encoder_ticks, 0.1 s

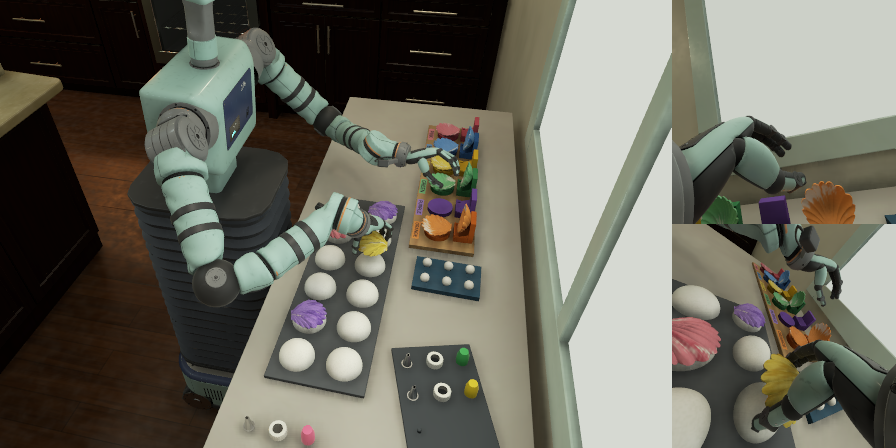R joints 33 53 -34 115 82 -70 26, 444 -154 939, -3 12 -99, 70 71 6, 72, tips 13 -3 105, 18 80 105, 3 82 105. L joints 40 19 -40 96 -15 -58 113, 608 22 1031, 71 -44 -55, -70 -34 -63, 34, tips 13 -16 105, 18 -63 106, 4 -63 106. Torso joints 301. Base. Camera 559 -1072 1811, -16 73 -66, 98 21 -1
2422,2653,1660,3356,2985,1248,2347,72,13,-3,105,18,80,105,3,82,105,2498,2263,1595,3143,1879,1383,3329,34,13,-16,105,18,-63,106,4,-63,106,301,0,0,2048

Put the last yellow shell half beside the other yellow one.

2497,2651,1648,3311,3155,1196,2434,57,13,0,105,18,77,106,3,82,105,2448,2325,1559,3290,1857,1388,3298,34,13,-16,105,18,-63,106,4,-63,106,301,0,0,2048
